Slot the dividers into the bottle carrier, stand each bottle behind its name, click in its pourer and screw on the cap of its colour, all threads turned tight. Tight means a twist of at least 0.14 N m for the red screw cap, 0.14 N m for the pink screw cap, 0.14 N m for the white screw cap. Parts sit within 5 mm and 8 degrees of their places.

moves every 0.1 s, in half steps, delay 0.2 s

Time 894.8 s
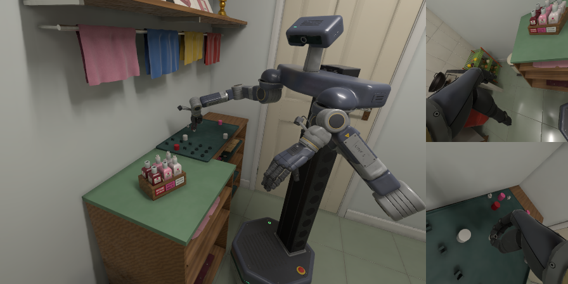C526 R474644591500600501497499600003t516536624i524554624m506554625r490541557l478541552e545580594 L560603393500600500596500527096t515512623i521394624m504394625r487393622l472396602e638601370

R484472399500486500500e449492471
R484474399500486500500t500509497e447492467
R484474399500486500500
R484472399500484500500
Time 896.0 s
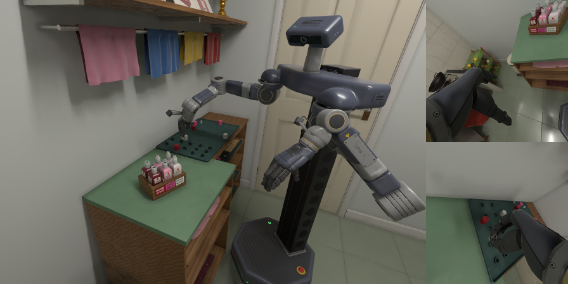C526 R462626524499600503463497593004t516535624i524554625m507554625r490543556l478542551e510563562 L560603393500600500596500527096t515512623i521394624m504394625r487393622l472396602e638601371

R484472402500484500500e473482416
R484472402502484501500e478490416
R484472399500486503500e484492415
R484472399499486502500e489492414
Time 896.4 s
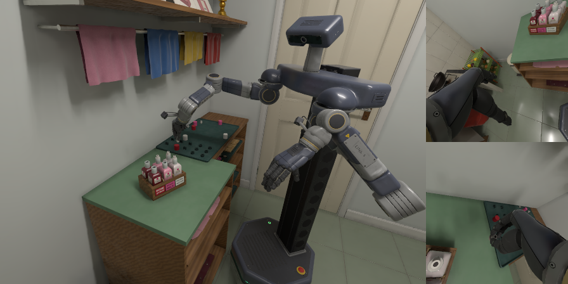C526 R458620502499600504453496588004t516535624i524554625m507554625r490543556l478542551e504558543 L560603392500600500596500527096t515512623i521394624m504394625r487393622l472396602e638601370

R484476402500484500500e495496414
R484482402500484500500e500500410
R484494402499486502500e506506407
R484514405499486502500e511516406
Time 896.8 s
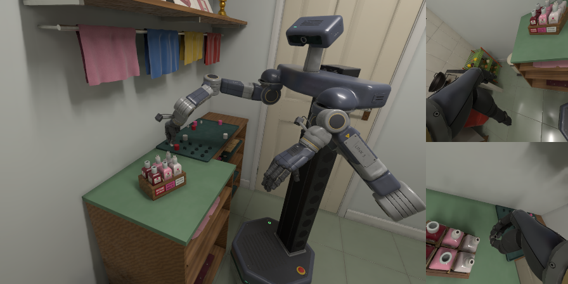C526 R454615480498600504443495582004t516535624i524554625m507554625r490543556l478542551e502556524 L560603392500600500596500527096t515512623i521394624m504394625r487393622l472396602e638601371

R488532426499488502500t501512497m499493497
R494540459t501513496i498495498m499492496
R499536489499498502500t501514496
R500518500t500511496m500493496
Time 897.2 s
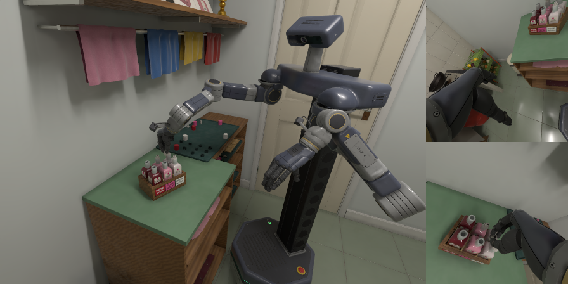C526 R451619461498600504436496577003t516535624i524554625m506554625r490543556l478542551e505561507 L560603392500600500596500527096t515512623i521394624m504394625r487393622l472396602e638601371

Rt500509497i499496498m500494497
hold
Ri500497499
hold
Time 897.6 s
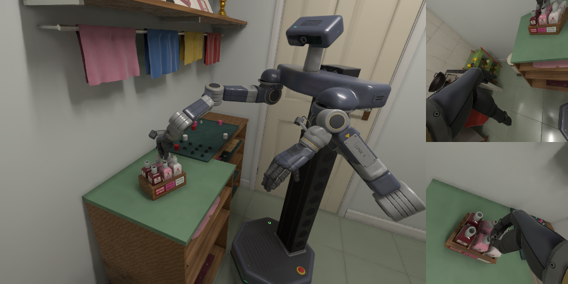C526 R451623460497600504436495576004t516535624i523554625m507554625r490543556l478542551e505562507 L560603393500600500596500527096t515512623i521394624m504394625r487393622l472396602e638601371

R502498504
R499498507
hold
hold
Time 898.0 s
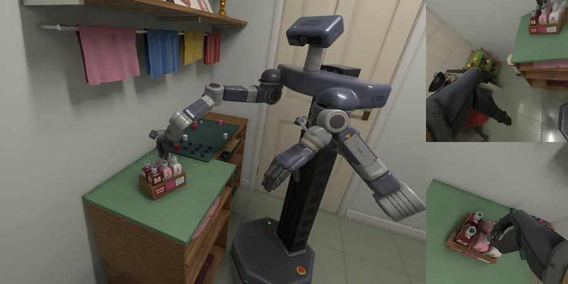C526 R451623460497600503435495576004t516535624i524554625m507554625r490543556l478542551e505562507 L560603392500600500596500527096t515512623i521394624m504394625r487393622l472396602e638601371

R503500503
hold
hold
R502502501503500500500
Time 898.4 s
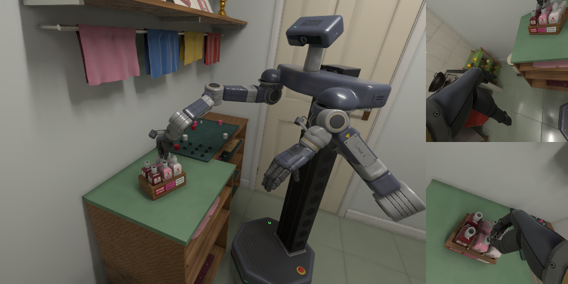C526 R451623460497600503435496576004t516535624i524554625m507554625r490543556l478542551e505562508 L560603392500600500596500527096t515512623i521394624m504394625r487393622l472396602e638601371

R500504500504500501500
R502508501504500501500
R503512503
R503516503
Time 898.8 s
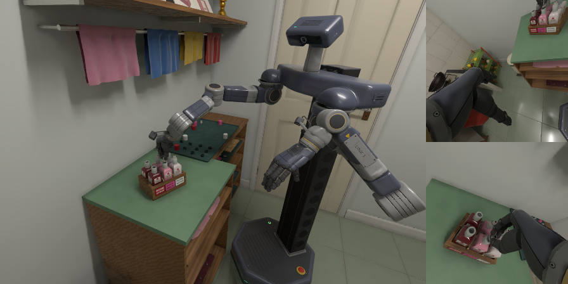C526 R451624460497600506436494576004t516535624i524554625m507554625r490543556l478542551e505563506 L560603392500600500596500527096t515512623i521394624m504394625r487393622l472396602e638601371

R500520503
R502524501
R502530501t500512497i499496499m499494497
R502536501t500513496i499496498m499493497
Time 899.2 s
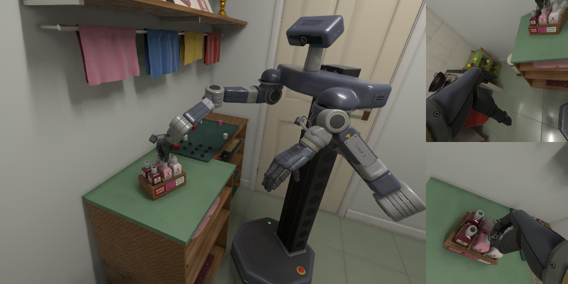C526 R451626460496600506436493576004t516535624i524553625m507553624r490543556l478542551e506565505 L560603392500600500596500527096t515512623i521394624m504394625r487393622l472396602e638601371

R502542501t501515495i498495498m499494498
R502540501
hold
R503520503e500500500
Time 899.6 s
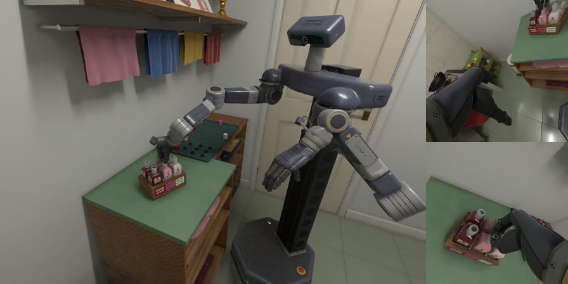C526 R450628460495600506436492576003t515535624i523554625m506553623r490543556l478542551e506566504 L561602392500600500596500527096t515512623i521394624m504394625r487393622l472396602e638601371

R503500503
R502498501
R503498503
hold
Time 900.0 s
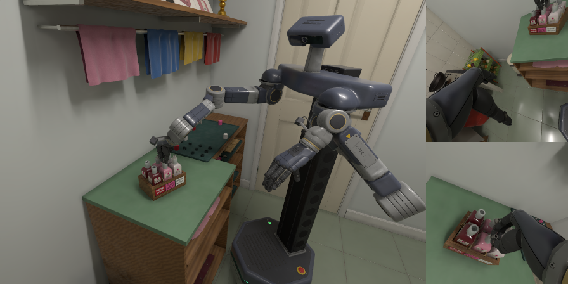C526 R450628460497600506435493576003t515536624i523554625m505554624r490543556l478542551e506565505 L560603392500600500596500527096t515512623i521394624m504394625r487393622l472396602e638601370

hold
Rt500508497i500496498m500496498
Rt500503499i500499499m500498499
Rt500499500i500501500m500501500
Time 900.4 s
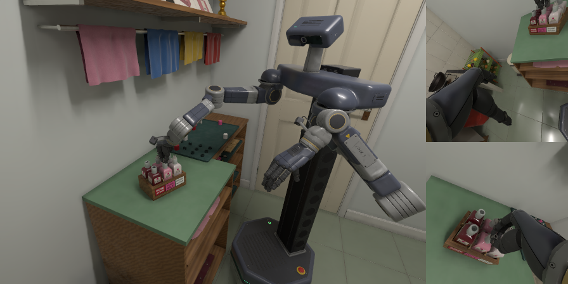C526 R451628460497600506436493576003t516536624i523554625m505554625r490543556l478542551e506565505 L560603392500600500596500527096t515512623i521394624m504394625r487393622l472396602e638601371

Rt500498500i499502500m500502500
Rt500497500i500503500m500503500
Rt500496500i500504500m500504500
Rt500493500i500511500m500511500r500498504l500499504
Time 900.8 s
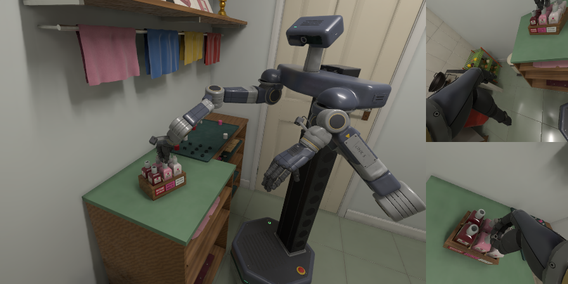C526 R451628460497600506436493576007t516534624i523556625m505556625r490543556l478542551e506565505 L560603392500600500596500527096t515512623i521394624m504394625r487393622l472396602e638601371

Rt500495500i500509500r500499503l500499503
Rr500498507l501498506
Rm501502501l500499503
R502494504r500500504l500500503
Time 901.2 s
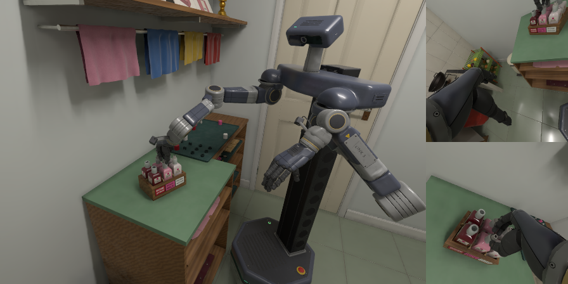C526 R451628460497600506436493576023t516527624i523566625m505566625r490542559l478541554e506565505 L560603392500600500596500527096t515512623i521394624m504394625r487393622l472396602e638601371

R501476511r500500502l500500502
R501458524500502500500t499500501r500500502l501499502
R503456557500508500500l501500501
R507466590498512499500l501500501e483476579
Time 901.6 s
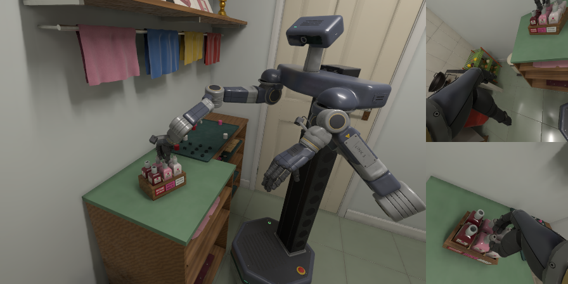C526 R451624461497600506436493576025t516527624i523567625m506567626r490541564l478540558e505562508 L560603392500600500596500527096t515512623i521394624m504394625r487393622l472396602e638601371

R506484607498514499500r500500501e487482592
R506504613500516500500e494490590
R508516612497516503500
R509520610498516506500
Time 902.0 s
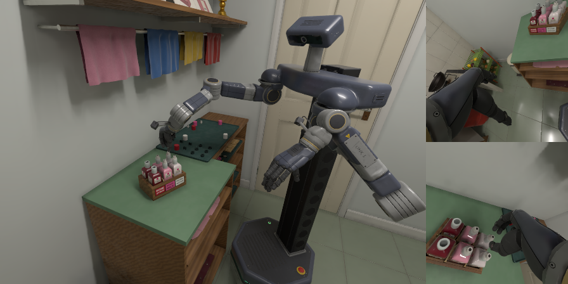C526 R451619480497600506443494582025t515527625i523567625m506567626r490541566l479539559e502558527 L560603393500600500596500527096t515512623i521394624m504394625r487393622l472396602e638601371

R509522610497516507500e512504590
R509522610497516507500
R507522609497516507500
R507522609497516507500e532506585
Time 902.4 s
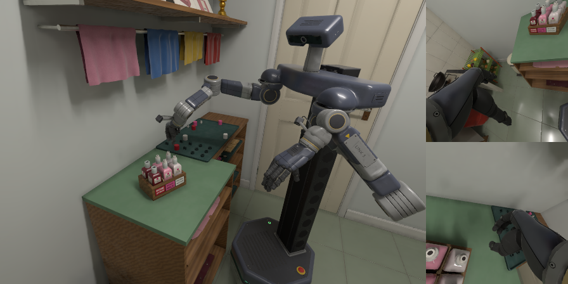C526 R453624505493600504454493588025t515527625i523567625m506567626r490540566l479539559e505559549 L560603392500600500596500527096t515512623i521394624m504394625r487393622l472396602e638601371

R509522610497514510500e536504580
R509522610497516510500e539506575
R507522609498516509500e543508571
R507522609498516509500e545506565
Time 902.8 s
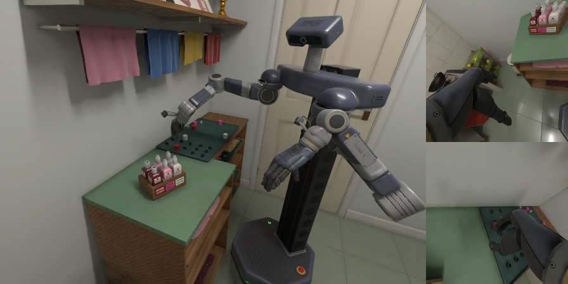C526 R454629529487599502465493593025t515527625i523567625m506567626r490540566l479539559e513561567 L560602393500600500596500527096t515512623i521394624m504394625r487393622l472396602e638601371

R509522607498516509500e548508562
R509522607500514510500e548508555
R509522607500514510500e548508549
R509522607500516510500e548510546
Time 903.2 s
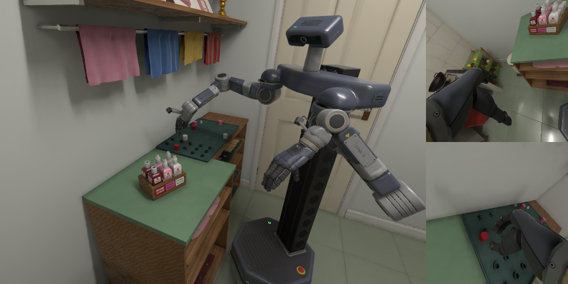C526 R455634556479598503478492597025t515527625i523567625m506567626r490540566l479539559e523562581 L560603393500600500596500527096t515512623i521394624m504394625r487393622l472396602e638601371

R509522607500516510500e548510539
R509522607500516510500e545512534
R507520609500516510500e543514530
R509522607500516510500e541514525
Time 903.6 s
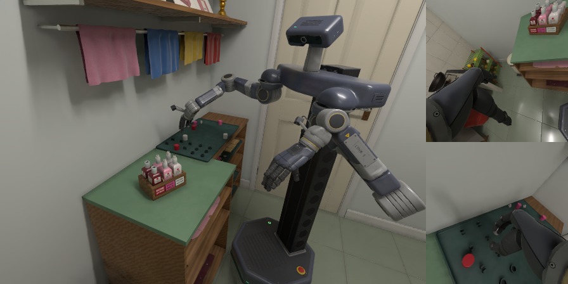C526 R456639577474596505489492599025t515527625i523567625m506567626r490540566l479539559e534565590 L560603393500600500596500527096t515512623i521394624m504394625r487393622l472396602e638601371

R509522607501514511500e535516520
R510522606501514511500e529518515
R510522606501516511500e524520512
R507520606502516510500e519522508
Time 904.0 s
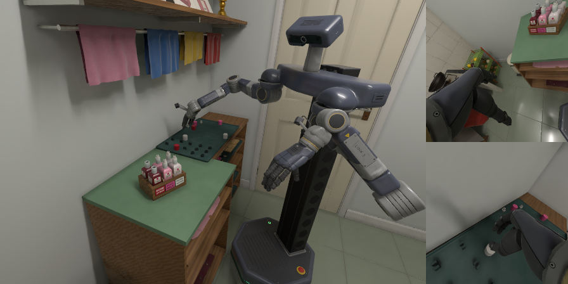C526 R457644601467594508501492600025t515527625i523567625m506567626r490540566l479539559e542568595 L560603393500600500596500527096t515512623i521394624m504394625r487393622l472396602e638601371

R507522606501516506500e513524503
R507520606500516503500e500522497
R507520606502516501500e489526491
R506520600502514501500e484530487
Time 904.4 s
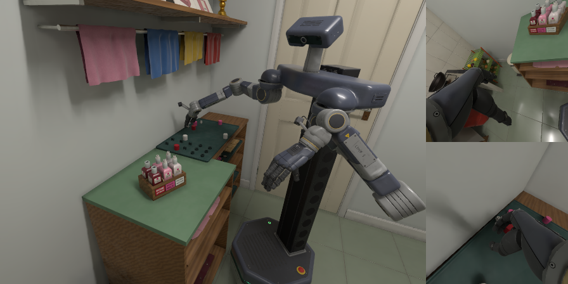C526 R458649625463592512513492599025t515527625i523567625m506567626r490540566l479539559e544573595 L560602393500600500596500527096t515512623i521394624m504394625r487393622l472396602e638601370

R506516579502512501500e481524485
R503510557500510500500e480520484
R500502528e486510489
hold
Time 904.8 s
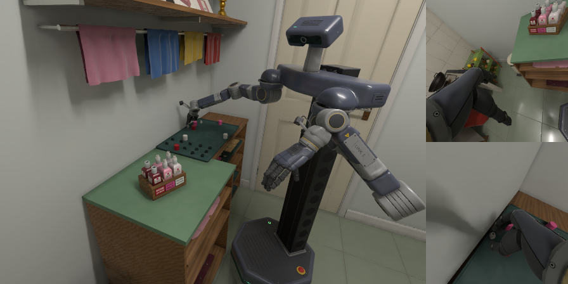C526 R459654645464592517523492597025t515527625i523567625m506567626r490540566l479539559e541579592 L560602393500600500596500527096t515512623i521394624m504394625r487393622l472396602e638601370

R501498498502500501500
hold
hold
hold
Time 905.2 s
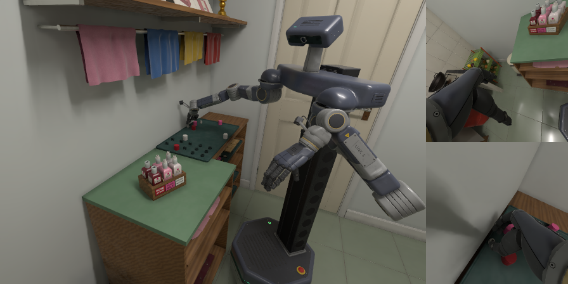C526 R459654647464592517525492597025t515527625i523567625m506567626r490540566l479539559e540579592 L560602393500600500596500527096t515512623i521394624m504394625r487393622l472396602e638601370

hold
R503496497
R504496495
R503496497
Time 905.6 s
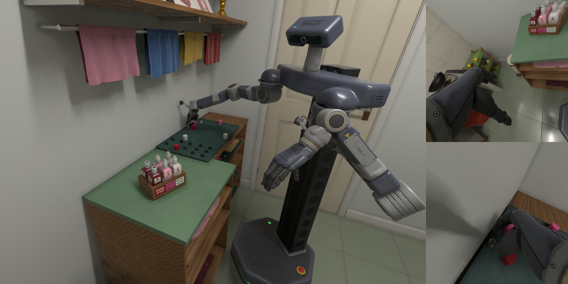C526 R459654647464592517525492597025t515527625i523567625m506567626r490540566l479539559e540579592 L560602393500600500596500527096t515512623i521394624m504394625r487393622l472396602e638601370

hold
hold
R504504498501496496500
R507510498499490492500
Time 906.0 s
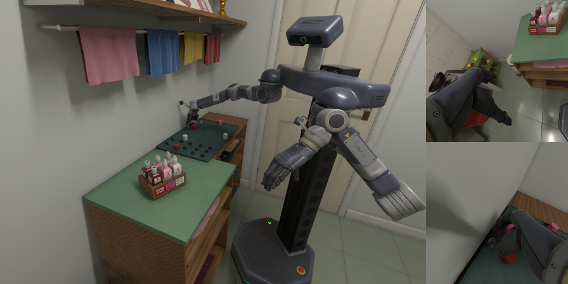C526 R459654647464592517525492597025t515527625i523567625m506567626r490540566l479539559e540579592 L560602393500600500596500527096t515512623i521394624m504394625r487393622l472396602e638601370

R506518499499484489500
R502524504500480490500
R496522505500482490500
R495514503500486490500
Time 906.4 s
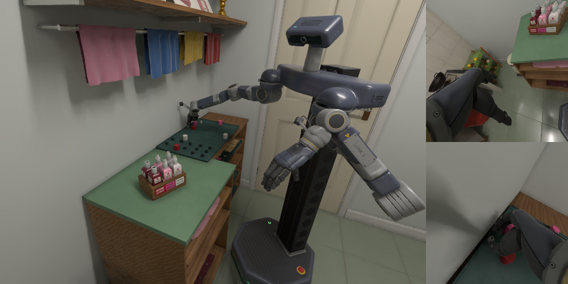C526 R460658647470594513513490599025t515527625i523567625m506567626r490540566l479539559e541581592 L560602393500600500596500527096t515512623i521394624m504394625r487393622l472396602e638601370

hold
hold
R503498500
hold
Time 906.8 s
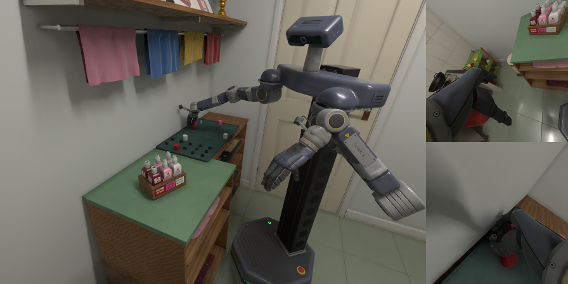C526 R459660647473596512506490599025t515527625i523567625m506567626r490540566l479539559e539582590 L560603393500600500596500527096t515512623i521394624m504394625r487393622l472396602e638601370

Rt500506500i500497501m500495500
Rm500494500
R501500498t500507500i500495500m500494500
Rt500506500i500493500m500494500
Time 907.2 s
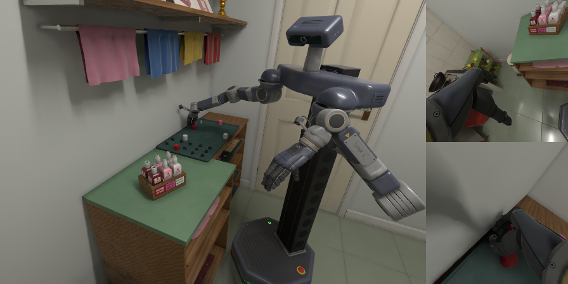C526 R459660647473596512506490599020t515530625i523566626m506564626r490540566l479539559e539582590 L560602393500600500596500527096t515512623i521394624m504394625r487393622l472396602e638601370

Rt500506500i500494500m500494500
Rt500500499i500494500m500499500
Ri500493499
Rt500507498i500497499m500496498
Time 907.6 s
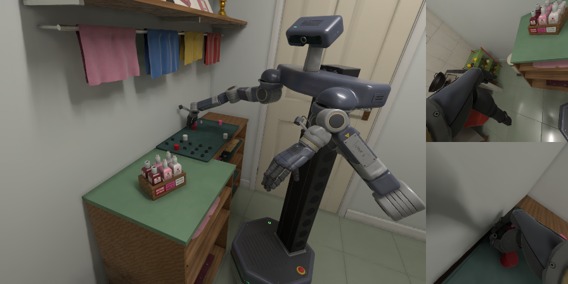C526 R459660647473596512507490599009t515535625i524559626m507559627r490540566l479539559e539582590 L560602393500600500596500527096t515512623i521394624m504394625r487393622l472396602e638601370

Rt501513497i499497499m500494498r500500498l500500499
Rt502515496i499498498m499493497r500500497l500500497
R501496498i499496498m499492496
R499480489500498500500i499495498m499491496r500500497l501500497
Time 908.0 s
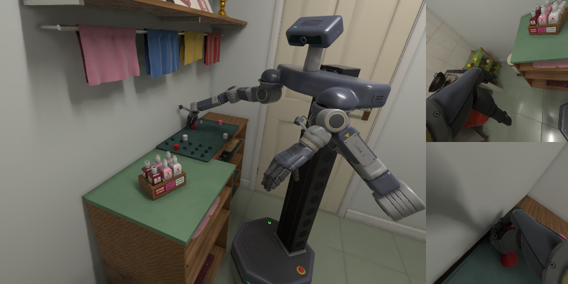C526 R459661647473596512506490599007t515536625i524557626m507559626r490541565l479539559e539583590 L560602393500600500596500527096t515512623i521394624m504394625r487393622l472396602e638601370

R497464472500494500500t501511497i499494498r500500497
R494456447500488500500l501501498e524456522
R491456418500482500500t501512496m500490496r500500497l500500498e519454521
R490462404500478500500t501513496l500500498e520460516
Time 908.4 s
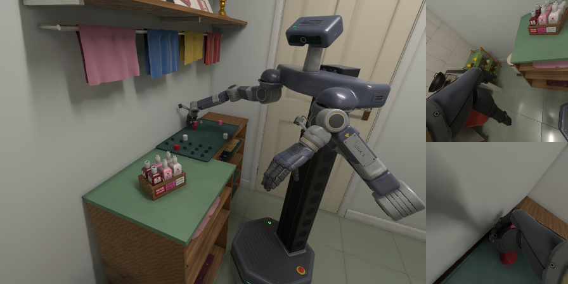C526 R458656643473596511503490599006t515537625i524557625m506559626r490540561l479539555e542577594 L560602393500600500596500527096t515512623i521394624m504394625r487393622l472396602e638601370

R488470400500476500500t501515495i499493498m500489495r500501497l500500498e512468510
R485474398498476499500l500501498
R485478398498478499500r500501498
R485478398500478497500r499501498l500501499e488480496
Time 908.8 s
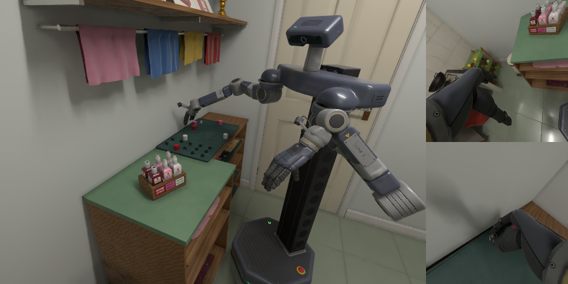C526 R455648622471596507487489599006t515537625i524557625m507559627r490541558l479540553e545569596 L560602393500600500596500527096t515512623i521394624m504394625r487393622l472396602e638601371

R485478398500476497500l500501499e487478494
R486478399498476499500e485482493
R486478399498478499500e478486490
R485476398501478498500e473486486
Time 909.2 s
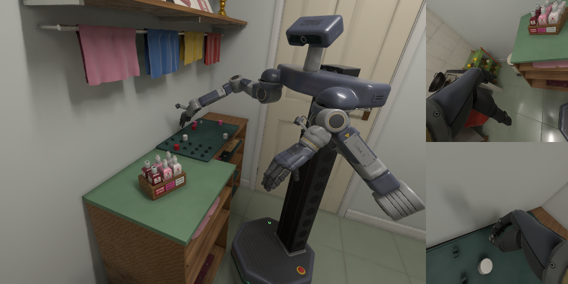C526 R452644599472596501469490595006t515537625i524556625m507559627r490542556l478541551e542565595 L560603393500600500596500527096t515512623i521394624m504394625r487393622l472396602e638601371

R485478398501476498500e467490481
R485478398500476497500e469488480
R486478399500476497500e463490475
R486478399500478497500e463486473
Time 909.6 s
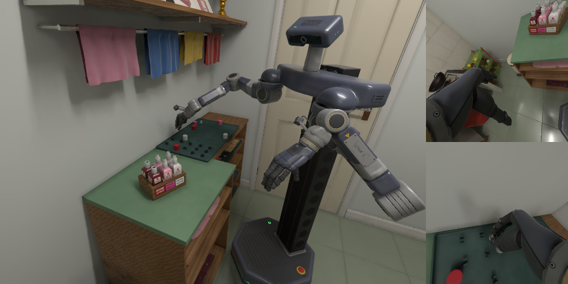C526 R448639576474596497453490588006t515537625i524556625m507559627r490542556l478541551e536563591 L560602393500600500596500527096t515512623i521394624m504394625r487393622l472396602e638601371

R486478399500478497500e461492471
R485478398501476498500e463496470
R484478399501476498500t502515495m498488494r500501499e457490460
R486478399501478498500e457492458
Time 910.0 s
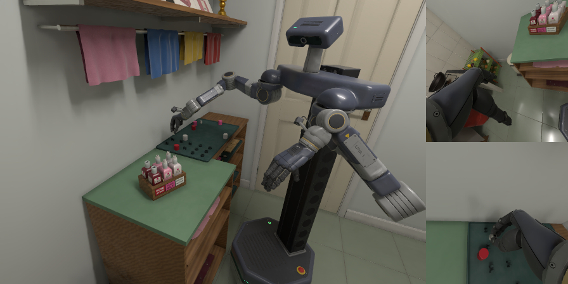C526 R445634554477597493438491578006t515537625i524556625m507559627r490542556l478541551e527560585 L560602393500600500596500527096t515512623i521394624m504394625r487393622l472396602e638601371

R485476398501478498500e460492457
R485478398498476499500e461494456
R486478399498476499500e462496451
R485478401501476498500e462496446
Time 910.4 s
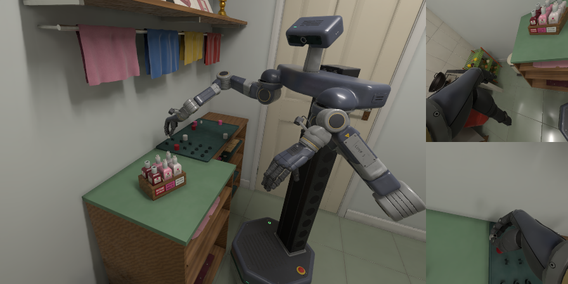C526 R441630531480597491426491566005t516537625i524556626m506559627r490543556l478541551e518559575 L560603393500600500596500527096t515512623i521394624m504394625r487393622l472396602e638601371

R485478401501478498500e462494441
R486476399500478500500
R486478399502476501500
R486478399503476500500e470500435
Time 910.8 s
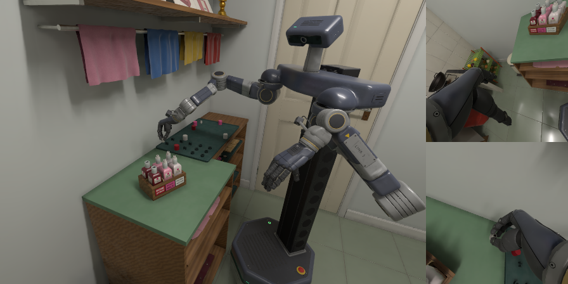C526 R438625508483598488415492552005t516537625i524556626m506559626r490543556l478541551e511557563 L560603393500600500596500527096t515512623i521394624m504394625r487393622l472396602e638601371

R486478399501478498500e473498432
R484478399500478500500e475502429
R485484401499478502500e480504430
R485492401499476502500e482510427
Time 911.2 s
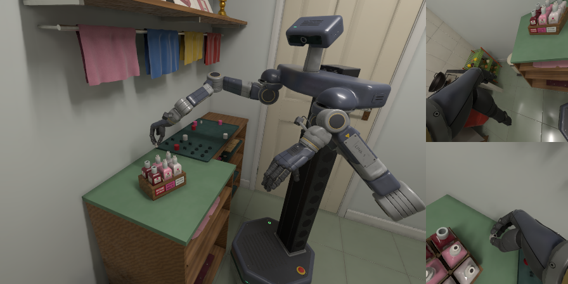C526 R434621485486598486407492536005t516537625i524556626m506559626r490543556l478541551e505557548 L560603393500600500596500527096t515512623i521394624m504394625r487393622l472396602e638601371

R487500405500478500500e486514425
R491514431500484500500t500515495i498493497
R497524459499490502500
R499516486
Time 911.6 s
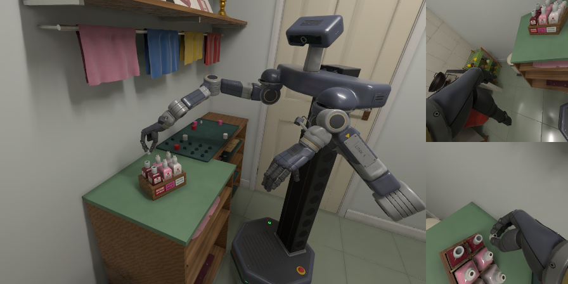C526 R431620464489598485402492520005t516537625i524556626m506559626r490543556l478541551e502560534 L560603392500600500596500527096t515512623i521394624m504394625r487393622l472396602e638601371

R501504498
R500498503
hold
hold
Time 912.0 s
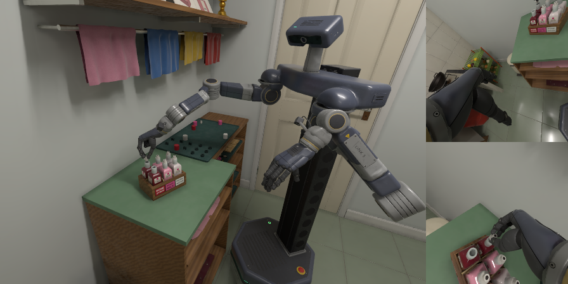C526 R431623460489598484402491517005t515537625i524556625m506559627r490543556l478541551e502562532 L560603392500600500596500527096t515512623i521394624m504394625r487393622l472396602e638601371

R504502501502500504500
R506504502505500507500
R506508502
R503512503503500503500
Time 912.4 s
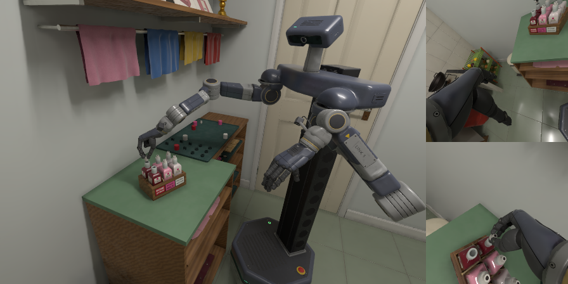C526 R431623460487598485402489517005t515537625i524556625m506559627r490543556l478541551e502562532 L560603392500600500596500527096t515512623i521394624m504394625r487393622l472396602e638601371

R502518501
R502524501
R503530503
R502536501e501512493
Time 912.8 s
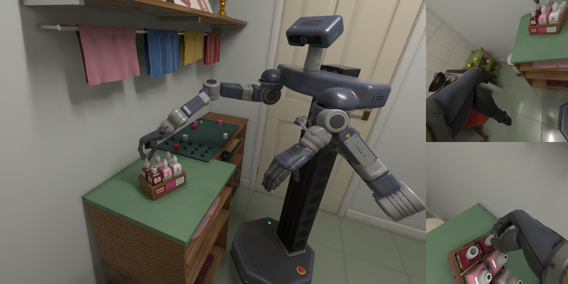C526 R431626460485598487402487517005t515537625i524556625m505559626r490543556l478541551e502563531 L560603392500600500596500527096t515512623i521394624m504394625r487393622l472396602e638601371

R502544501
R500546500t501515495m500490496
R500552503
R500550503
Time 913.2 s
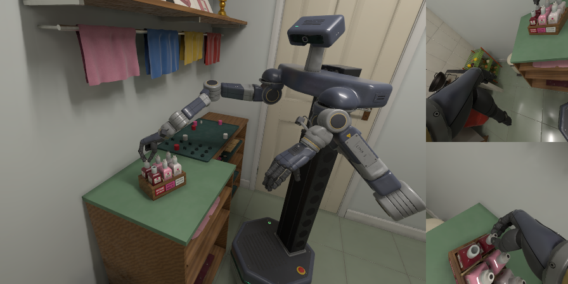C526 R431628460483598486402486517005t515539624i524557625m505560627r490543556l478541551e502564530 L561602393500600500596500527096t515512623i521394624m504394625r487393622l472396602e638601371

R499526502
R497502500
R497496500
hold
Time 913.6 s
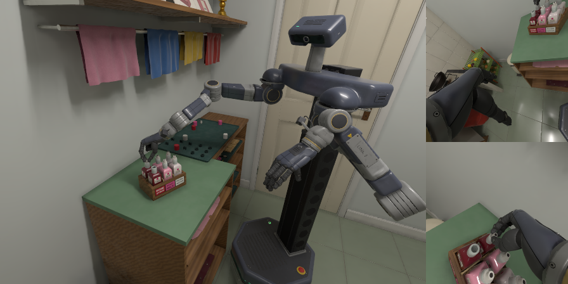C526 R431628460484598487402487517003t515541623i524557625m505560627r490543556l478541551e502564531 L561603393500600500596500527096t515512623i521394624m504394625r487393622l472396602e638601371

hold
hold
hold
hold
